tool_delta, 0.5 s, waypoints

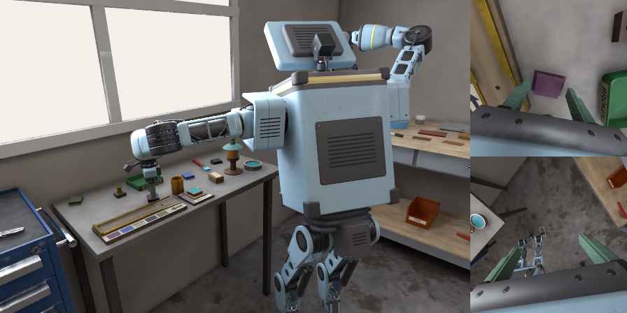R 526 169 1506, 0 100 0, 97 0 26, 110. L -361 552 1116, 1 100 1, -38 0 92, 68. Base. Camera 584, -1 34 94, 100 3 0

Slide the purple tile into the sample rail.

R500501500500500500500 L500500510500500501469 B500500500
